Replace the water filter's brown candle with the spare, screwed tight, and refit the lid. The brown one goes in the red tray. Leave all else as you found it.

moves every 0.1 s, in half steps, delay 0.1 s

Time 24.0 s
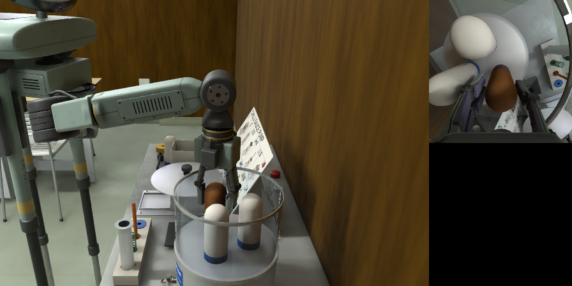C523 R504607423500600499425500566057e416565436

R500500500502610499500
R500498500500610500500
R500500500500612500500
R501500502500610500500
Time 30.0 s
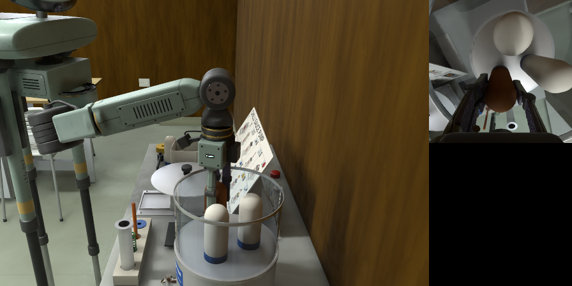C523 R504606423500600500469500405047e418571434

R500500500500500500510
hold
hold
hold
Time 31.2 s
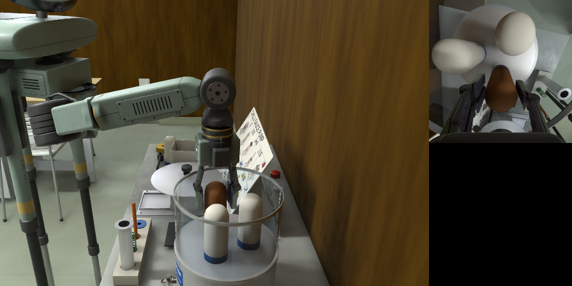C523 R504606424500600500401500510057e417566436

R498500501500610500500
R500500500500610500500
R500500500500612500500
R500500500499612498500
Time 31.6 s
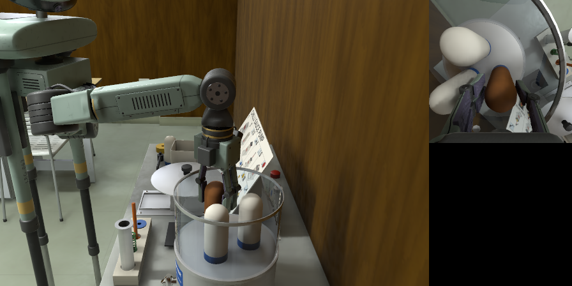C523 R504606424500600500432500573057e416562437

R500500500499610498500
R500498500502610499500
R500500500500612500500e500500500
R500500500500612500500
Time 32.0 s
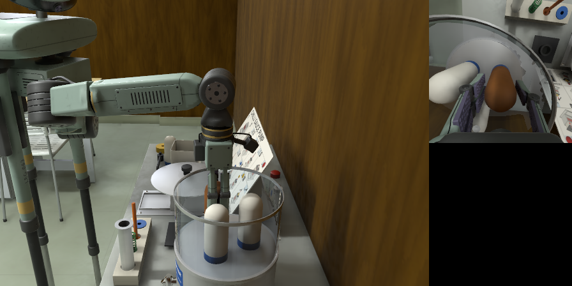C523 R503606424500600500518500598057e416559438

R500502500500610500500e501506497
R500498500500610500500e499506498
R500500500500612500500
R500500500499612498500e499502498
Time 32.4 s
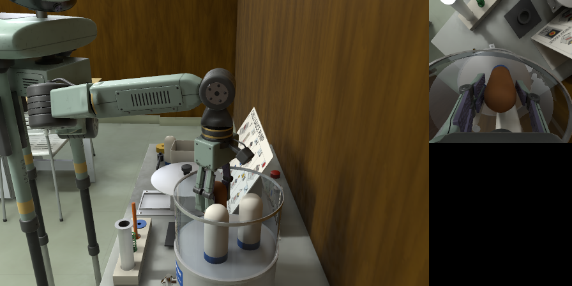C523 R504606423500600500584500554057e416559438

R500500500499614498500
R500500500500610500500
R500498500500610500500e502502499
R500500500500608500500
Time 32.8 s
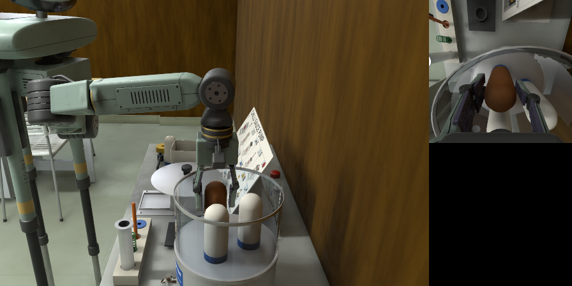C523 R504606424500600500597500476057e415559439

R500502500502610499500e501504497
R500500500500614500500e501506497
R500500500500614500500
R502500499500612500500
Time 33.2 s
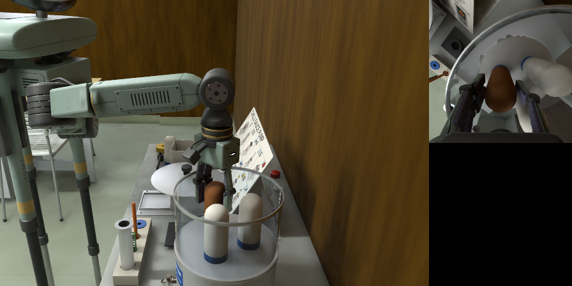C523 R504606423500600500548500412057e416559438

R500498500500586500500
R500500500500544500500
hold
hold
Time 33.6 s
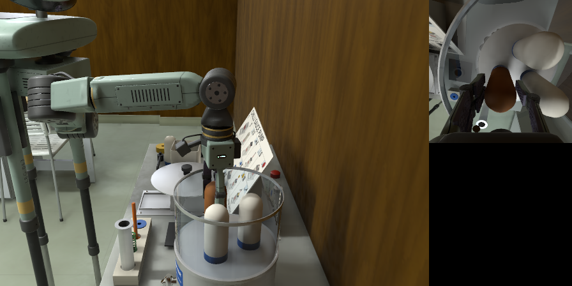C523 R504606423500600500520500402057e416557440

R500500500500500500500
hold
hold
R500500500500500500480
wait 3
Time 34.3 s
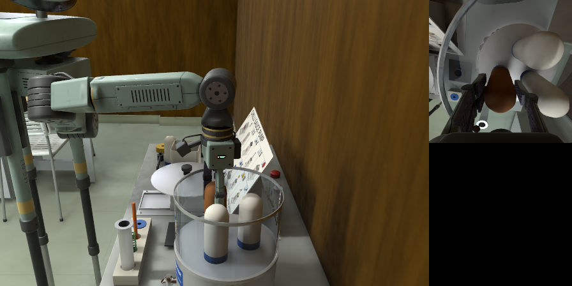C523 R504606424500600500520500402046e416557440

hold
hold
hold
hold
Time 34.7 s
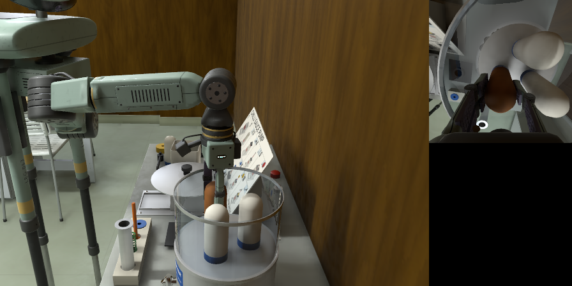C523 R504606424500600500520500402046e416557440

R500500500500474500500
R500500500500432500500
R500500500500400500500
R500500500500390500500
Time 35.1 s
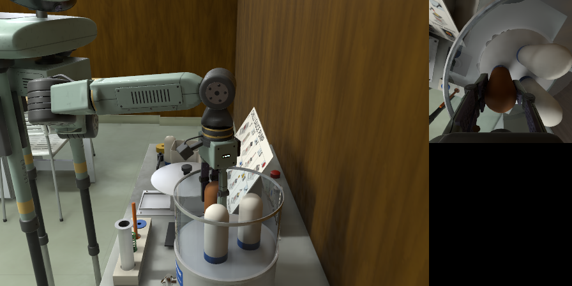C523 R504606424500600500567500426046e416559439

R499500498500388500500
R499500498500390500500
R500500500500390500500
R502500499500390500500
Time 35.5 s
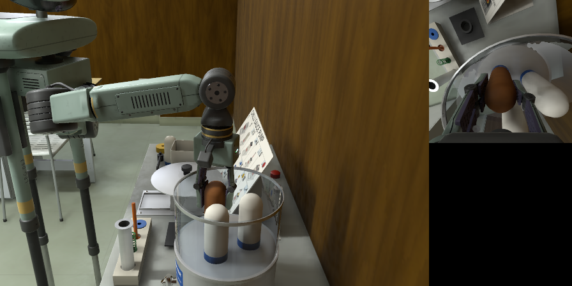C523 R503606424500600500600500499046e416563437

R502500499500388500500
R502500499500390500500
R502500499500388500500
R502500499500388500500
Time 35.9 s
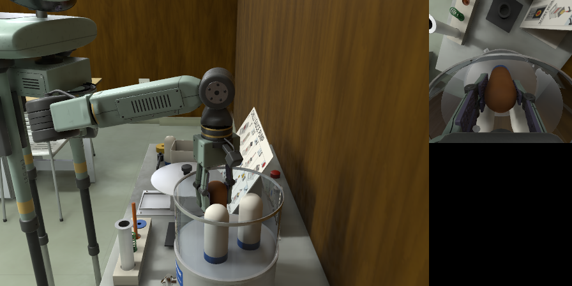C523 R503606424500600500569500573046e417567435

R502500499500390500500
R502500499500390500500
R502500499500388500500
R503500501500386500500e501496502
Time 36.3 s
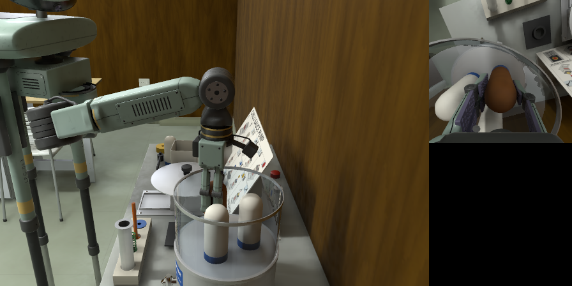C523 R503606423500600500494500600046e417570435

R503500501500388500500
R503500501500388500500
R503500501500386500500
R503500501500388500500e500488504
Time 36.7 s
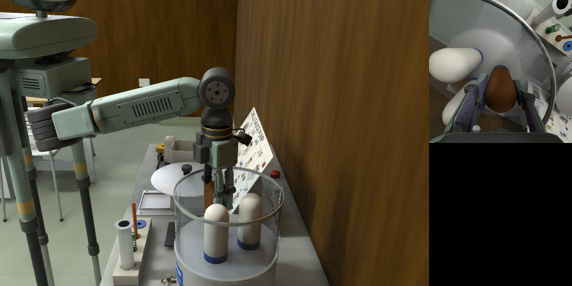C523 R503605423500600500429500571046e418571434

R501500502500390500500
R501500502500388500500
R501500502500390500500
R501500502500390500500e496494502
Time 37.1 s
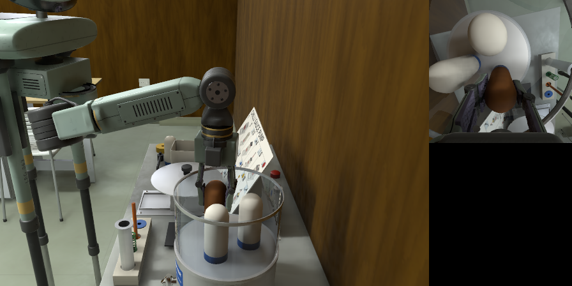C523 R503605423500600500400500497046e418571435

R501500502500388500500
R501500502500388500500
R501500502500390500500
R501500502500386500500
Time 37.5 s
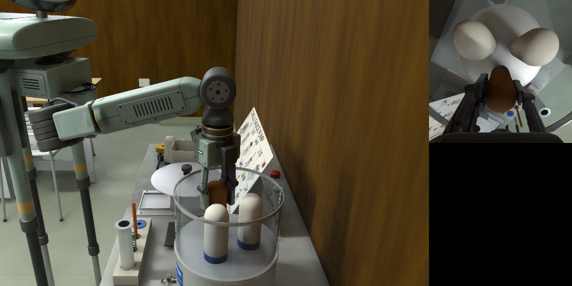C523 R504605423500600500434500425046e418571435

R498500501500412500500
R498500501500456500500
hold
hold
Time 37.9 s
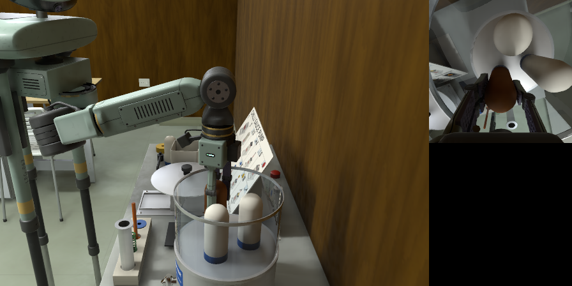C523 R504605423500600500469500405046e419572434

R500500500500500500511
hold
hold
hold
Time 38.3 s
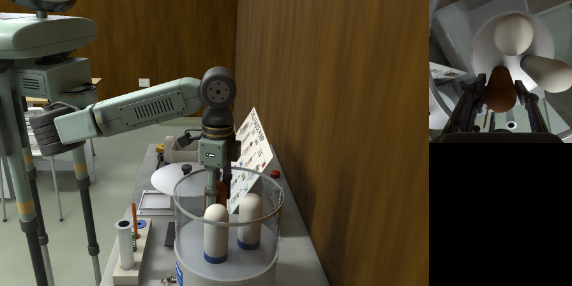C523 R504605423500600500469500405057e419572434

R500500500500508500500
R500500500500540500500
R500500500500576500500e493484504
R500500500500594500500
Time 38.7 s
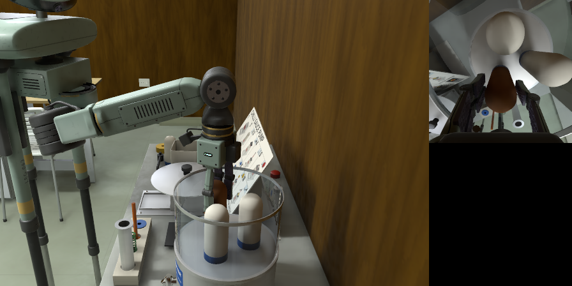C523 R504605423500600500444500417057e418571435

R498498501500598500500
R500500500500598500500
R500500500499598498500
R500500500499598498500
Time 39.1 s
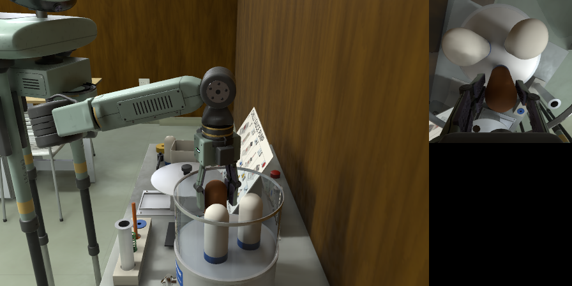C523 R504605424500600500403500476057e417568435

R499500498500596500500
R500500500502596499500
R500500500500590500500
R499500498500556500500
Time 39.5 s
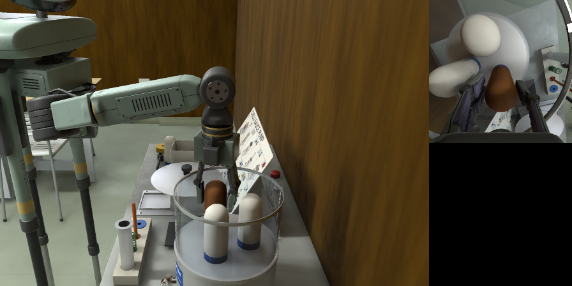C523 R503605423500600500410500544057e416565436

R500500500500520500500
R500500500
hold
R500500500500500500481
R500500500
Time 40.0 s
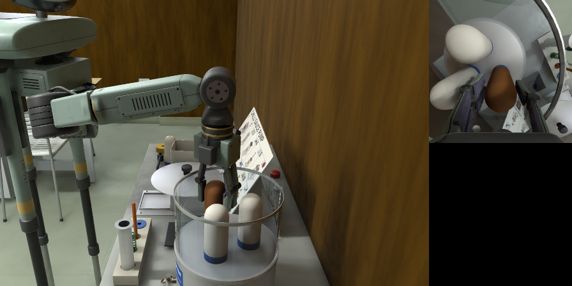C523 R504605423500600500414500552057e417564437

hold
hold
hold
hold
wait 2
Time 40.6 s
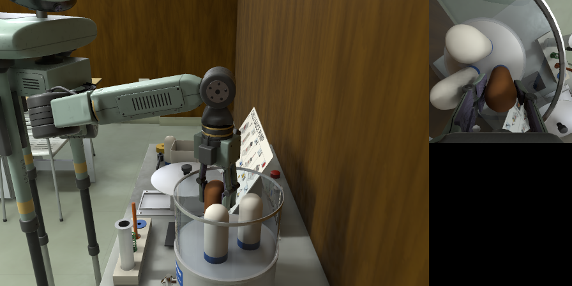C523 R503605424500600500414500552048e417564437

hold
hold
R500500500500494500500
R500500500500460500500
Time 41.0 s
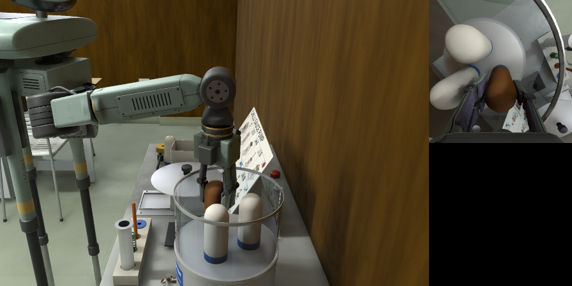C523 R503605424500600500414500551047e417564436

R500500500500426500500
R500500500500410500500
R500500500500406500500
R500500500500406500500
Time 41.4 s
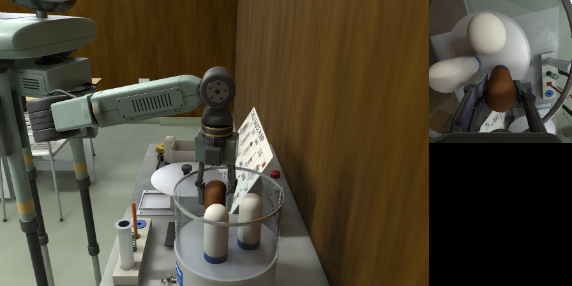C523 R503605424500600500400500501047e417567436

R500500500500404500500
R500500500500408500500
R500500500500408500500
R500500500500408500500
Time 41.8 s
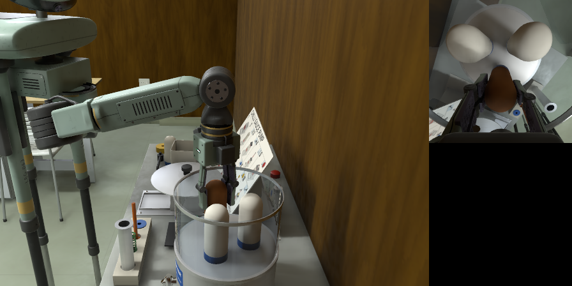C523 R503605424500600500423500437047e417570435

R500500500500414500500
R500496500500444500500
R502492499
hold
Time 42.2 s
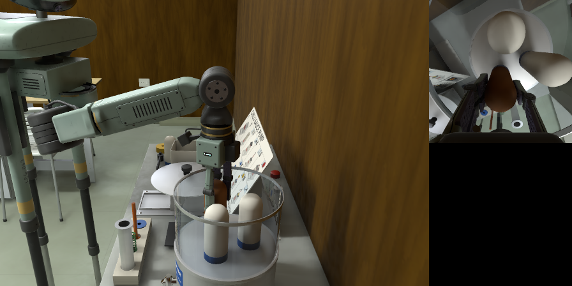C523 R503605423500600500463500407047e418571434

hold
hold
R498482501
R498464501500498500500
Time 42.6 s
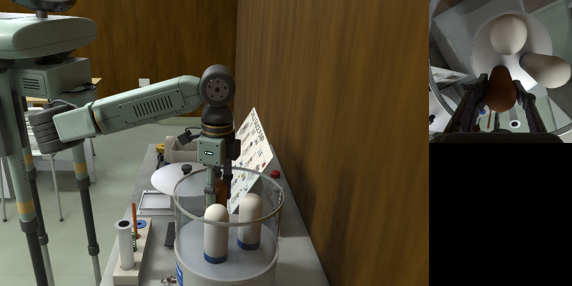C523 R504604423500600500463500407047e418571435

R501440502
R501424502
R500408500500498500500
R499400503500496500500
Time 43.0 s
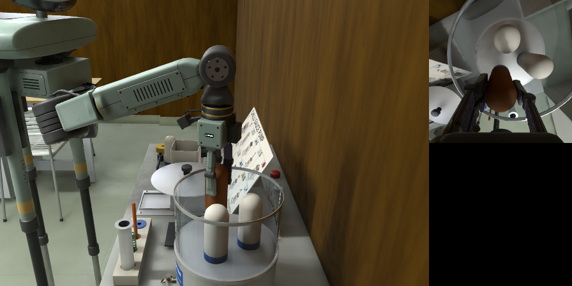C523 R504587423500600500465500407047e422563439

R503412514498496501500e523446535
R507434530498496501500e516446534
R513458554e510462527
R517478577500498500500e506480515
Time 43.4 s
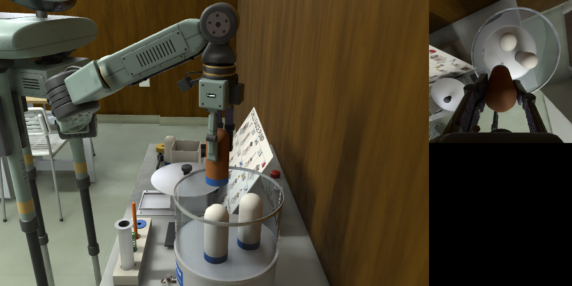C523 R505573430500600500467500406047e426552445

R522492595500496500500e508490511
R523498606500494500500e513492511
R523500610502494499500e519492515
R524500612502496499500e525492516
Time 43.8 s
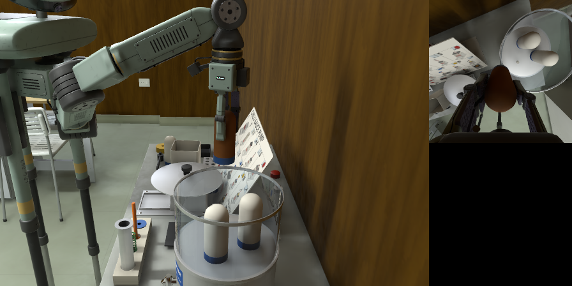C523 R510572452500600499470499404047e429550448

R523500610502496499500e528492519
R524500612504494498500e529492521
R523502610503494496500e530492522
R523502610503494496500e532492526
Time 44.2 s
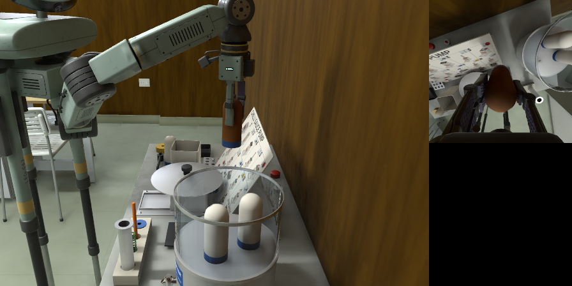C523 R514572473501600500474501404047e435548453

R522502608503494496500
R521500611504494495500
R521500611504494495500e552514529
R523502610503494496500e557516535
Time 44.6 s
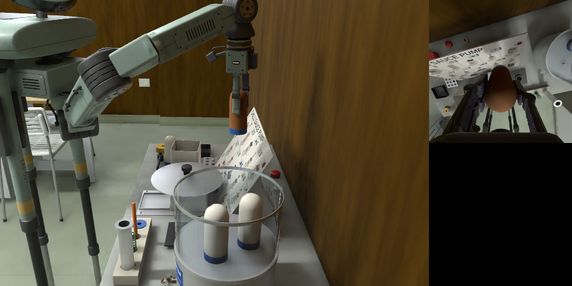C523 R519573497504600502478503403047e444548459

R524504608502494495500
R522502608502494495500
R522500613503494496500
R524500612503494496500e553506560
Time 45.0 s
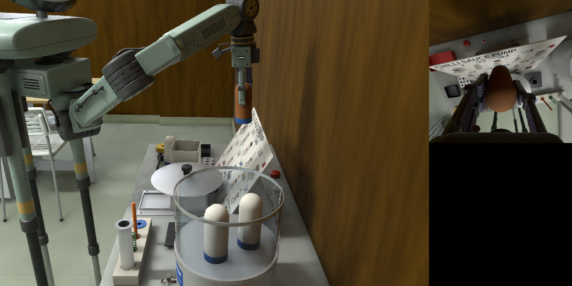C523 R524574520507600503482504402047e455548470

R522502608502494495500e556516561
R521502611502494495500
R522502613502494495500
R522502613502494495500
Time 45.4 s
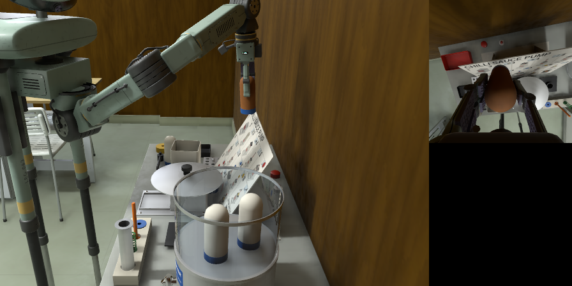C523 R529574544509599504487506401047e467550485

R521502609503494494500
R522502608503494494500
R522500608502494495500
R523502610503494496500
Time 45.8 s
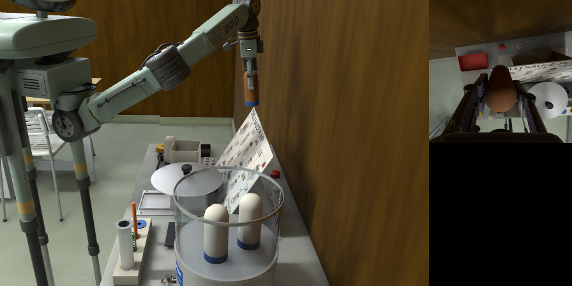C523 R535575571513599506492507401047e473551504

R522510604502494495500
R521522598502494495500
R519540576501496497500
R515558553498496501500
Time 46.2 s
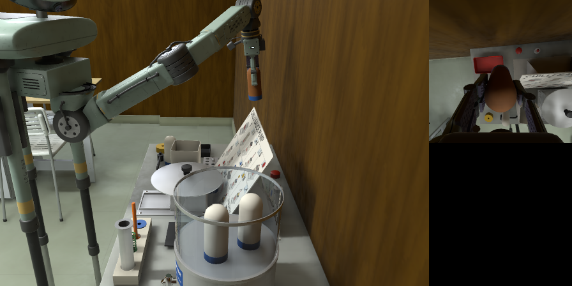C523 R539580592514599507496508400047e476554523

R512574530497496504500
R507578512497496506500
R506580503497498506500
R505582502497498506500
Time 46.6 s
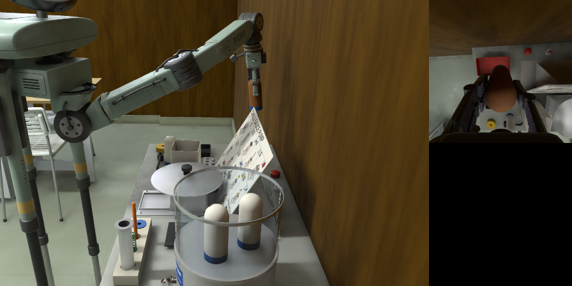C523 R541594596511599505498506400047e480562526

R505584502497496506500
R504580500497496506500
R503578501497498506500
R504580503497498506500e509532504
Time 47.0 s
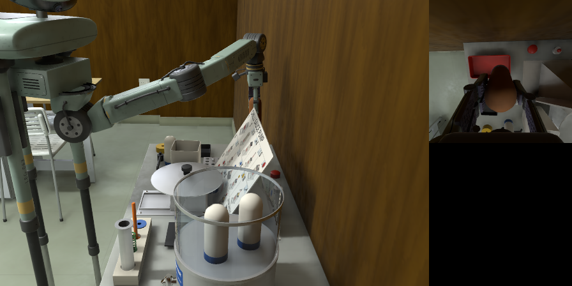C523 R542614596505600503500503400047e483570526

R504580503497496506500e508530507
R504576503497498506500e507532508
R503560501498498505500
R503546501497498504500
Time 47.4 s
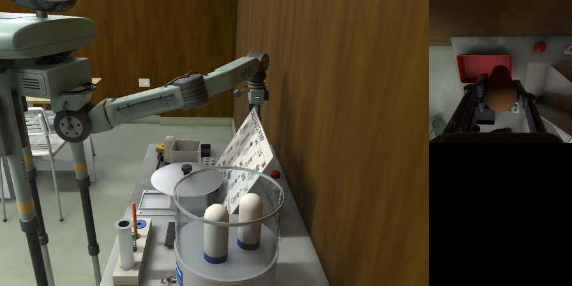C523 R542629597501600500502500400047e485577527

R502522499
hold
hold
hold
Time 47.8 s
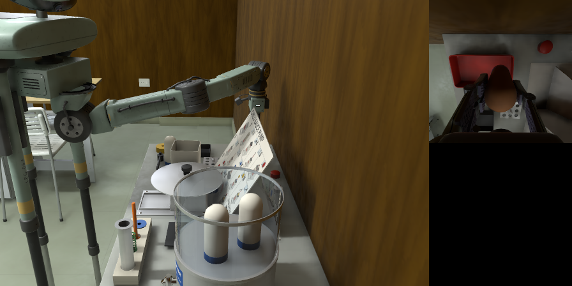C523 R543634597500600499502499400047e485579528

hold
R498506508
R494516515
R494526515
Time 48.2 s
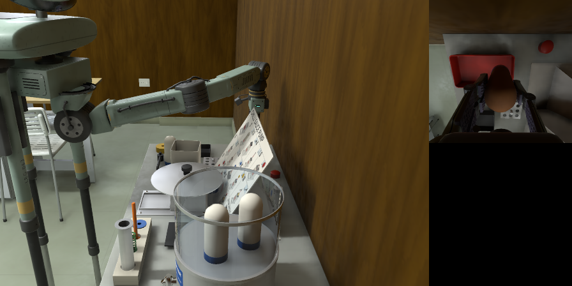C523 R542635598500600499502499400047e485580529

R497532511
R498534505
R499536503
R500528500
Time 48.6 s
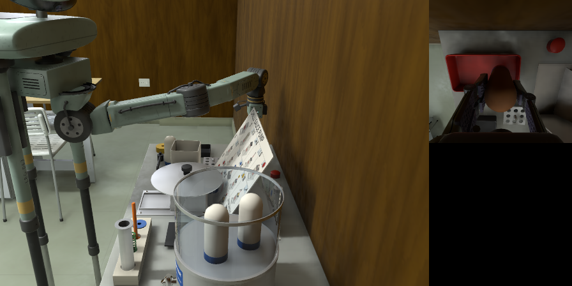C523 R542643600500600499502499400047e485583529

R498522501
hold
R500502500
hold
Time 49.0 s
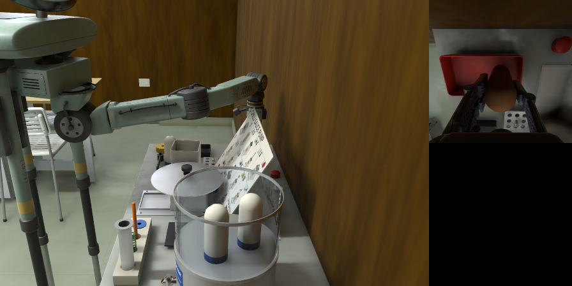C523 R542645600500600500502500400047e486584529

hold
R500502500500500500518
hold
hold
